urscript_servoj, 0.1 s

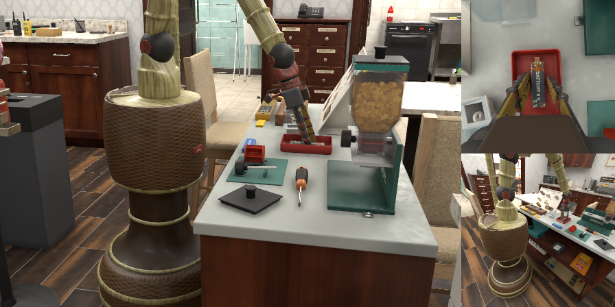R joints 8 10 44 89 26 20 -49, 646 -44 791, 33 10 -94, 30 -95 0, 43. Torso joints 117. Base. Camera 1109 -1416 1241, -45 83 -33, 88 48 0
servoj([0.1395, 0.1831, 0.7762, 1.5470, 0.4547, 0.3448, -0.8483])
rq_move(173)
set_torso([0.117])
set_base([0.000, 0.000, 0.0000])

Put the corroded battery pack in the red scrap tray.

servoj([0.1392, 0.1831, 0.7771, 1.5471, 0.4563, 0.3437, -0.8496])
rq_move(155)
set_base([0.000, 0.000, 0.0001])
